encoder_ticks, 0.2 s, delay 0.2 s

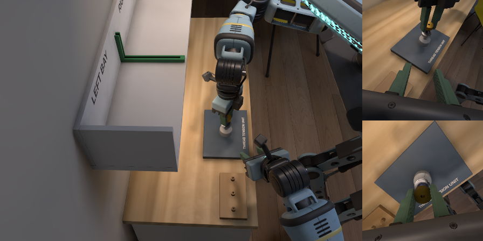R joints 135 18 -96 96 -79 86 110, 495 -33 94, 0 0 -100, -54 -84 0, 27. L joints 75 55 -33 135 -94 66 -6, 436 129 131, 27 -74 -62, -94 -34 -1, 42. Torso joints 319. Base. Camera 582 700 1020, 5 -62 -78, -100 -1 -6
3580,2252,953,3141,1151,3031,3294,27,2905,2677,1677,3581,982,2801,1982,42,319,0,0,2048

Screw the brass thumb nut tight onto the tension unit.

3604,2250,925,3143,1169,3012,3805,0,2904,2676,1676,3582,981,2800,1983,42,320,0,0,2048
